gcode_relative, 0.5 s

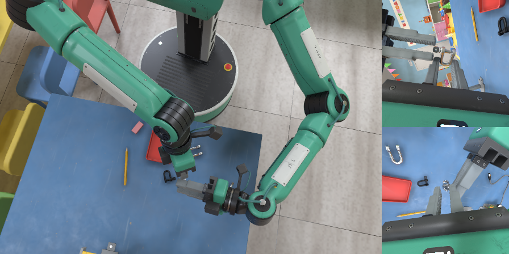R 626 230 982, 34 22 -91, 68 61 40, 16. L 663 241 961, 9 -98 -19, 37 21 -91, 23. Camera 701 275 1727, -25 -9 -96, -36 93 1

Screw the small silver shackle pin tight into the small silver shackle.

T1 G91 G1 X0.3 Y0.3 Z-0.4 A-7.3 B-3.3 C18.8 S16.0
T2 G91 G1 X0.0 Y0.1 Z0.0 A0.0 B0.0 C0.0 S0.0
